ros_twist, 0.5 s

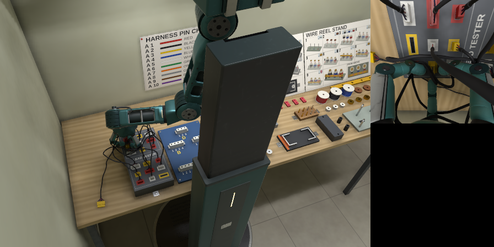R 239 273 842, 0 0 -100, -85 53 -1, 28, tips 0 -22 137, 19 11 137, -19 11 137. Base. Camera -630 386 1924, 61 -26 -75, -38 -93 2

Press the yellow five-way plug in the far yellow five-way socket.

twist: {linear: {x: 0.000, y: 0.000, z: -0.016}, angular: {x: 0.00, y: 0.00, z: 0.00}}
gripper: {position: 0.027}
thumb: {thumb_x: 0.000, thumb_y: 0.000, thumb_z: 0.000}
index: {index_x: 0.000, index_y: 0.000, index_z: 0.000}
middle: {middle_x: -0.001, middle_y: -0.002, middle_z: 0.000}
cmd_vel: {linear: {x: 0.000, y: 0.000}, angular: {z: 0.000}}
